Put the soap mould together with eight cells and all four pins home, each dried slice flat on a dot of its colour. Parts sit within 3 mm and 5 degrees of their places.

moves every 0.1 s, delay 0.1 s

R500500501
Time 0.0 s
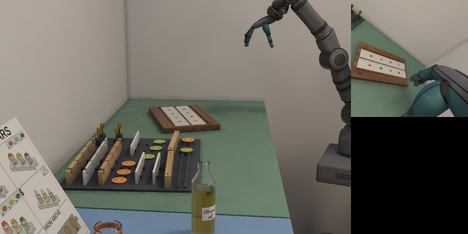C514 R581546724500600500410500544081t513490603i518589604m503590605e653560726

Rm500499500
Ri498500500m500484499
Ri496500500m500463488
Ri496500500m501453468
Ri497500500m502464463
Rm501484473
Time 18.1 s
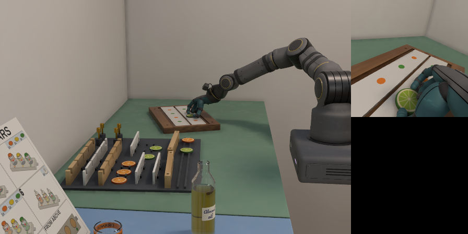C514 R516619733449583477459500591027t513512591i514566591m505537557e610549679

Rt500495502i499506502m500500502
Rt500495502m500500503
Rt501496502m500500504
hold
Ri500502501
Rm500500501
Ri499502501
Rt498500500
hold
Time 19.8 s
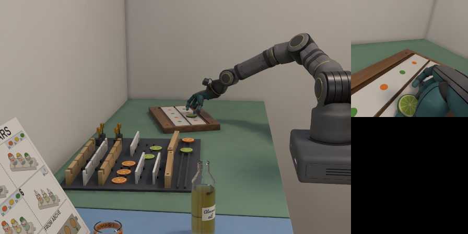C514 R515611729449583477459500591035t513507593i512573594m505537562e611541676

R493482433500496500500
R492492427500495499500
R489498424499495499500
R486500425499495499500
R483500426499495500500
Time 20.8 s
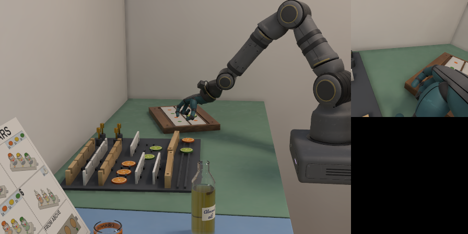C514 R505606673452583471448500585035t513507593i513572594m505537562e592513641

R497500424500495500500
R503500424500495500500
R507502425500495500500
R509507428500496500500
R509513435500497499500e497498464
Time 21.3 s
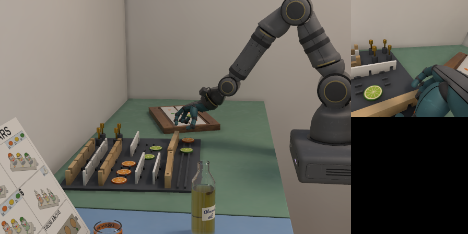C514 R505607644453583468443499582035t513507593i513572594m505537562e591509624

R507519452500498499500
R504521470
R502517486
hold
hold
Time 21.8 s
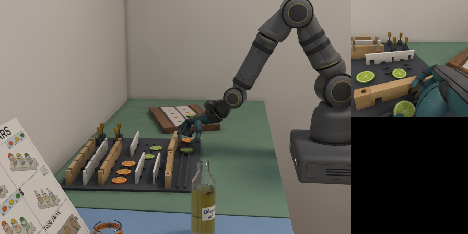C514 R507614631455583468442500581035t513507593i513572594m505537562e587510617

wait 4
R500500501
hold
R500500502
hold
hold
hold
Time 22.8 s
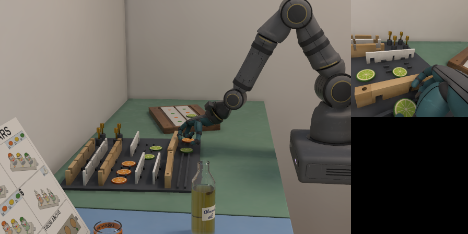C514 R508614631455583468442500581035t513507593i513572594m505537562e587511617

hold
R499505500500497500500
R499510500500495500500
R499515500500495500500
R500517500500496500500
R500517500
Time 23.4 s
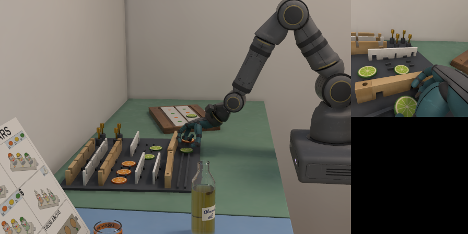C514 R507618631456583466438500578035t513507593i513572594m505537562e584512619

R500516500
R500511500
hold
hold
Rt500502498i500497497
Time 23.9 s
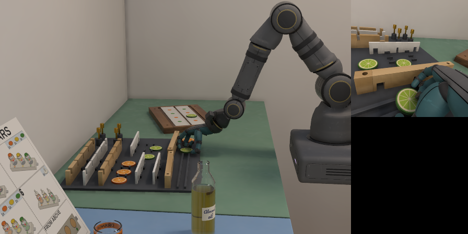C514 R507622631457583465437500578035t513507593i513572594m505537562e581515620

Rt500506497i500495497
Rt500506498
Rt500505499i500496500
Rt501505500i501495500
hold
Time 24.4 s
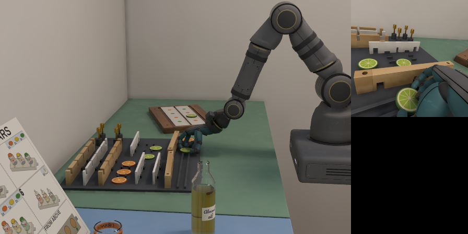C514 R507622631457583465437500578026t513513591i513566592m505537562e581515620

Rt500501500i500499500
Rt500503499i500497499m500500498
Rm500500497
Rt500504499i500496499
Rm500500497
hold
Ri501496499m500500497
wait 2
R500496501
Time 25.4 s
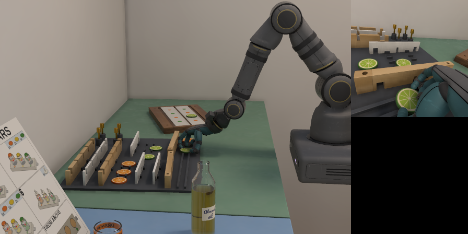C514 R508622631457583465437500578024t513515590i514564591m505537556e581515620

R500491501
R500483501
R500476501t500504499i500495499m500500499
R498465507
R496458516t500505499m500500498
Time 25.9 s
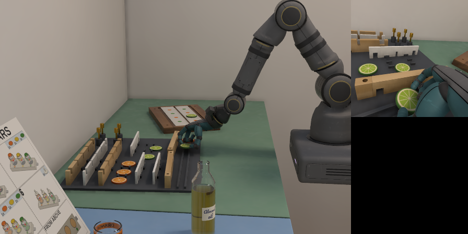C514 R508615631457583465437500578023t513515590i513564591m505537555e586511619

R491461535t500503500i500497499m500501498
R487472552t500502500i500498500m500501500
R485485566m500500501
R485494573m500499502
R490498576m500499502
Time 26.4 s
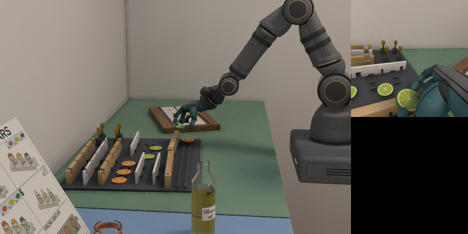C514 R503605649457583465437500578023t513515590i513564592m505537555e591510630

R495499577499500500500
R502500577t501503500i501496499
R507499577t501502500i501497499
R510499578i500497499
R509497579
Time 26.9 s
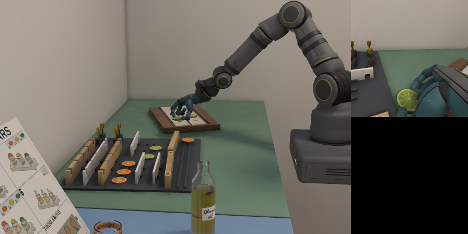C514 R503606678458583464437501577023t514515591i514564591m505537557e599519656

R506496580
R503497579
R501505574
R500515564
R499523545
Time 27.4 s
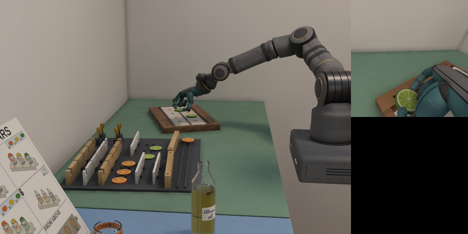C514 R504606707457583464437501577023t514515591i513564591m505537557e611544677

R499526527t499503499
R499519512t500504499i501496499
Rt500503499i501497499m500501499
hold
Rm501500500
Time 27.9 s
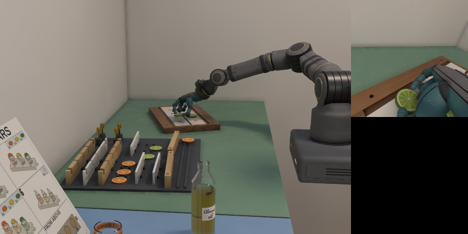C514 R504613714457583464437501578023t514515590i514564591m505537556e610553680

hold
Rt500502500m500499501
hold
hold
hold
R500500499
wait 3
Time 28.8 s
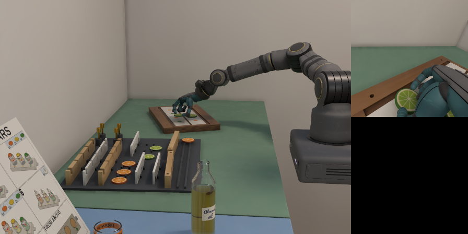C514 R504613714457583465437500578023t513515591i514564591m505536557e610552680

R500506500
R500513500
R500517500
R500516500i500498500e500511502
R500511500t500501500i500499500
Rt500499500i500501500
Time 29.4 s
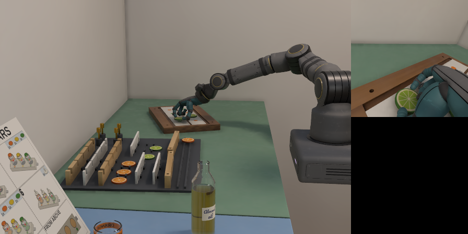C514 R504618714457583464437501578023t513515591i514564591m505536557e609555680

Rt500498500
Rt500497500i500503500
R500500500t498497500i500503500
Rt499494502i499507502m500500502
Rm500500504
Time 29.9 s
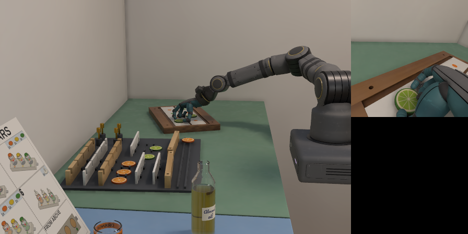C514 R504619714457583465437501578028t513511591i514567591m505536557e609556680

Rm500500504
Rt502498501m500500503
Rm500500502
hold
Rt499500500i499501501
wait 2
R499489499500500500500
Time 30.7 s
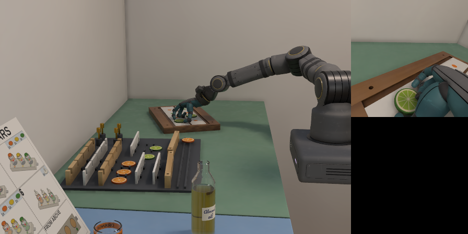C514 R504619714457583465437500578034t513507593i513571594m505536562e610556680

R498477495
R492466480
R485464462
R478470445502500498500
R475479434504501495500e465438461
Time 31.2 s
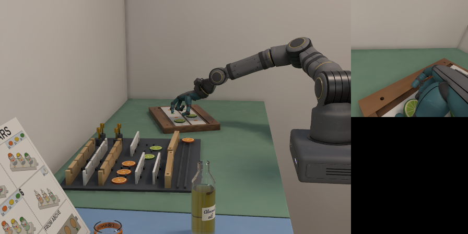C514 R500608705457583465437500578035t513507593i512572594m505536562e608544677

R473488429505501494500e454439449
R473493427505502493500e450446439
R472495427505502494500e450456434
R472496427504502495500e455467434
R472496427504502496500
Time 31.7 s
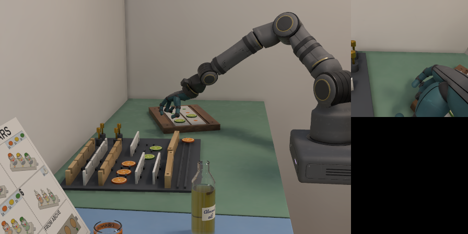C514 R490606678463589471438500579035t513507593i512572594m505536562e589524655

R472497427504501496500
R472497426504501495500
R472498426504501495500
R471499425504501495500e477507470
R471500426504501495500e476512472
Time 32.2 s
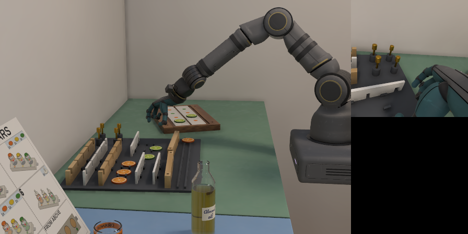C514 R480605649468592477440500580035t513507593i512572594m505536562e578521637

R472500425504501495500e474516473
R472501426505501495500e473521471
R472503426505502494500e470527469
R472506427505502494500
R475513432504501495500
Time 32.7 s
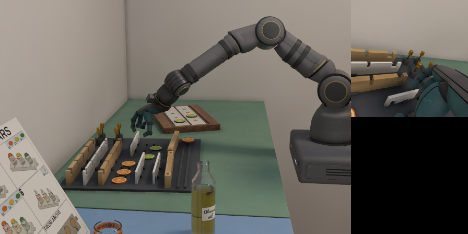C514 R469606621475595483441499581035t513507593i512572594m505536562e567529625

R479520440
R486526459
R492527478
R497520492
hold
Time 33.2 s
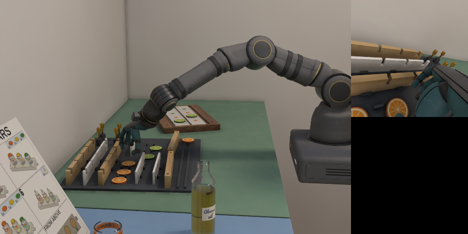C514 R463615605478596485441499581035t513507593i512572594m505536562e560541616

hold
R500501501
hold
hold
hold
hold
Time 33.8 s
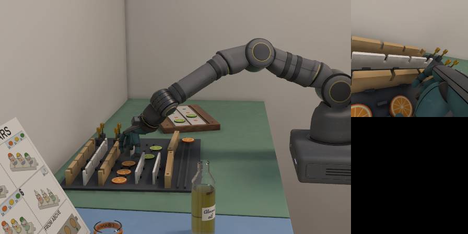C514 R463616605478596485441499581035t513507593i512572594m505536562e560542616

R501499502
hold
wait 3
R500506501
R501512501499500500500
R501517500
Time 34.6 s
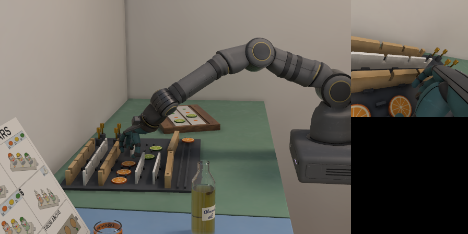C514 R463616605477596485441499581035t513507593i512572594m505536562e560542616

R501517501
R500515500
R500514501
hold
R500505501
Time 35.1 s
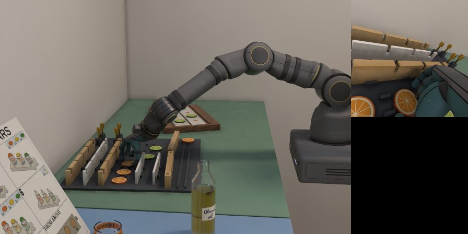C514 R463623605478596484441499581035t513507593i512572594m505536562e559545615

Ri500499499
Rt500503498i501497497
Rt500506498i501495498
Ri501495498
Ri500496499
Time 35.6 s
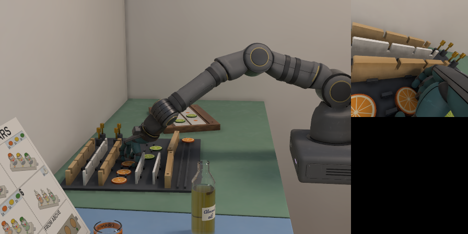C514 R463623605478596484441499581030t513510591i513568592m505536562e559545615

Rt500501500i501495500
Ri500495500
Ri500495500
Rt500502500i500499500
Rt499505499i500498499m500500498
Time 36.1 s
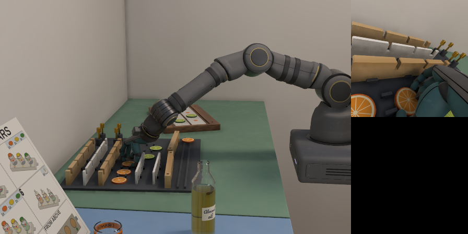C514 R463623605478596484441499581026t514512591i513563592m505536562e559545615

Rm500500497
Rt500505499i501496499
Rm500500497
Rm500500497
Rt500503500i500496499
Rt500502500i500497500m500500498
Rm500501499
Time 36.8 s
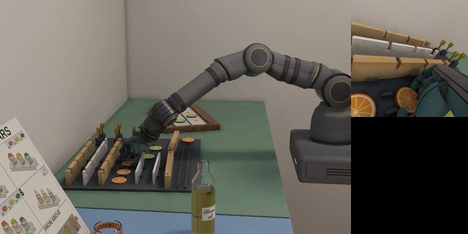C514 R463623605478596484441499581024t514514591i513563592m505536556e559545615

Rm500501500
hold
R500496500
R500491500
R500484500
R500476501
R500464501
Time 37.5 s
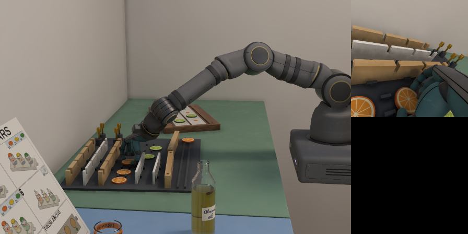C514 R463620605478596485441499581024t514514591i513563592m505537556e559543615

R501453504e509479509
R506451518
R511457536
R517469554
R519480564500499499500
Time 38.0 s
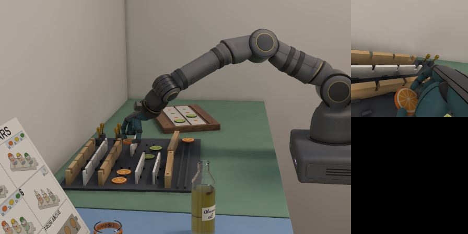C514 R466604613477596484441499581024t514514591i513563592m505537556e565533622

R521489569
R522494571t500503499i501496498
R522498571e522485532
R522499572499499500500t500504499i501495498
R522500572m500500499
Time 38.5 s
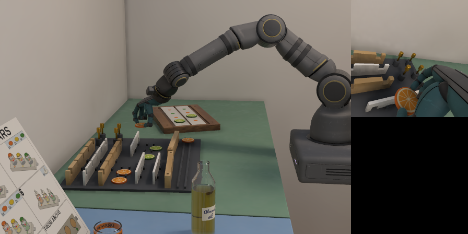C514 R474601640478596484440500580024t514514591i514563591m505537556e573525634

R522499572i500496499
R522500571500499500500t500503499i500497499
R522499571
R522500571m500500501
R522500572e519508535
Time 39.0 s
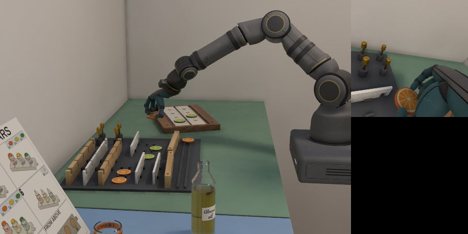C514 R482601667478596483439500579023t514514591i514563591m505537556e581524645

R522500572500499500500
R522500572
R522499571
R522499571
R522500571500499500500
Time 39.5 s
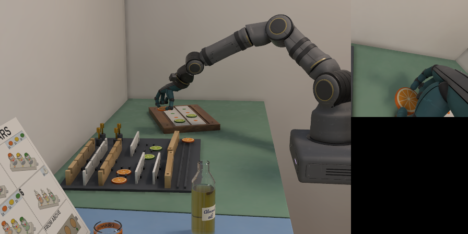C514 R490601695478596483439500579023t514514591i514563591m505537556e588529659

R522502571
R521505571
R520509569500499501500e508544529
R518518561
R516527550
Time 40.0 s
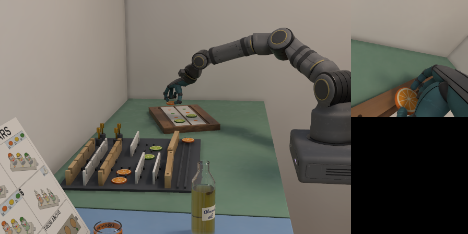C514 R498603722479596482437500578023t514514591i514563591m505537556e592544671

R511531532
R506529517
R502520506
R500511501
hold
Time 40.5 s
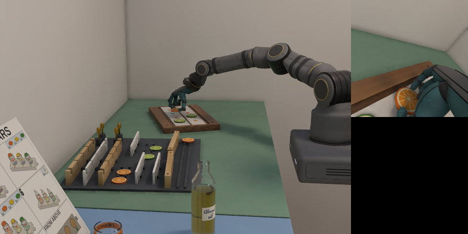C514 R501613730478596482437500578023t514514591i514563591m505537556e591553673

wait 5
R500500499
hold
R500500499
hold
hold
R500506500
R500513500
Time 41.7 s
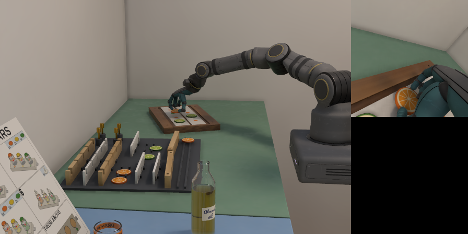C514 R500613730478596483437500578023t514514591i514563591m505537556e591553673

R500517500
R500516500t499501500i500497500
R500511500t500501500i500499500
Rt500499500i500501500
Rt500498500i500502500
